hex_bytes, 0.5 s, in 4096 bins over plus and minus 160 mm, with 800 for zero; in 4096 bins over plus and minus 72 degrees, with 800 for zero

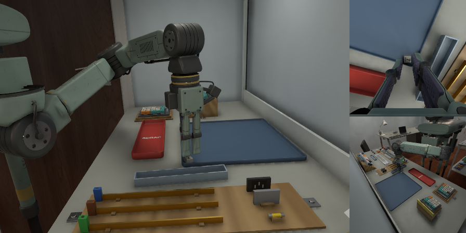R 19 241 552, 0 100 0, 31 0 -95, 22. Base. Camera 288, -2 29 96, 100 6 0

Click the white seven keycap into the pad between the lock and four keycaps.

7FE8078398017FF80DEE1800800800
